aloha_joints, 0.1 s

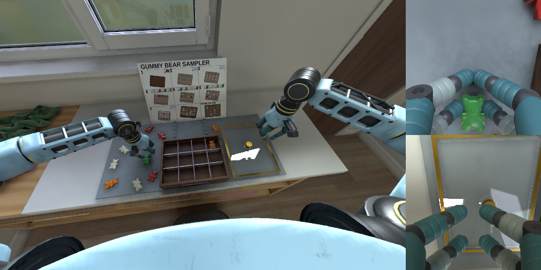R joints 62 75 -62 123 84 -94 -43, 395 -294 159, 0 0 -100, 0 100 0, 11, tips 19 -13 131, 19 14 131, -19 14 131, -19 -14 131. L joints 74 56 -96 110 -107 74 -32, 435 218 36, 4 0 -100, 2 -100 0, 0, tips 18 6 131, 19 -7 131, -19 -17 131, -19 17 131. Torso joints 705. Base. Camera 125 -8 593, 56 -6 -83, -11 -99 0
[1.288, 0.971, -1.668, 1.915, -1.873, 1.298, -0.558, 0.00, 0.018, 0.006, 0.131, 0.019, -0.007, 0.131, -0.019, -0.017, 0.131, -0.019, 0.017, 0.131, 1.076, 1.303, -1.079, 2.148, 1.467, -1.645, -0.758, 0.10, 0.019, -0.013, 0.131, 0.019, 0.014, 0.131, -0.019, 0.014, 0.131, -0.019, -0.014, 0.131, 0.705, 0.000, 0.000, 0.000]

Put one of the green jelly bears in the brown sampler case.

[1.351, 0.935, -1.621, 1.990, -1.862, 1.378, -0.464, 0.00, 0.018, 0.004, 0.130, 0.019, -0.003, 0.130, -0.019, -0.013, 0.130, -0.019, 0.012, 0.130, 1.075, 1.304, -1.079, 2.148, 1.467, -1.644, -0.758, 0.10, 0.019, -0.013, 0.131, 0.019, 0.013, 0.131, -0.019, 0.013, 0.131, -0.019, -0.013, 0.131, 0.705, 0.000, 0.000, 0.000]
